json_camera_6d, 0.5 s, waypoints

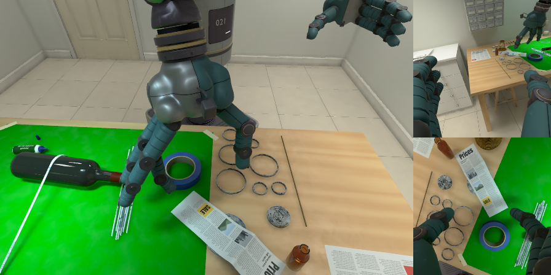R -2 70 487, 16 88 45, -94 27 -19, 137, tips 0 -84 232, 37 164 206, 0 82 235, -37 164 207. L 458 -334 710, -23 78 -58, -96 -7 28, 202, tips 0 120 232, 37 -117 234, 0 -117 234, -37 -117 234. Camera 1262, 0 -72 -70
{"right": {"position": [-0.002, 0.070, 0.487], "rotation": [0.290, 0.395, -0.872, -0.944, 0.268, -0.193], "gripper": 0.137, "thumb": [0.000, -0.084, 0.232], "index": [0.037, 0.164, 0.206], "middle": [0.000, 0.082, 0.235], "ring": [-0.037, 0.164, 0.207]}, "left": {"position": [0.458, -0.334, 0.710], "rotation": [-0.178, -0.621, -0.763, -0.956, -0.073, 0.283], "gripper": 0.202, "thumb": [0.000, 0.120, 0.232], "index": [0.037, -0.117, 0.234], "middle": [0.000, -0.117, 0.234], "ring": [-0.037, -0.117, 0.234]}}

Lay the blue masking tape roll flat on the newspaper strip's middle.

{"right": {"position": [-0.043, 0.038, 0.534], "rotation": [0.662, 0.143, -0.735, -0.673, 0.545, -0.500], "gripper": 0.137, "thumb": [0.000, -0.084, 0.232], "index": [0.037, 0.164, 0.206], "middle": [0.000, 0.082, 0.235], "ring": [-0.037, 0.164, 0.206]}, "left": {"position": [0.458, -0.334, 0.710], "rotation": [-0.179, -0.621, -0.763, -0.957, -0.071, 0.282], "gripper": 0.202, "thumb": [0.000, 0.120, 0.232], "index": [0.037, -0.117, 0.234], "middle": [0.000, -0.117, 0.234], "ring": [-0.037, -0.117, 0.234]}}
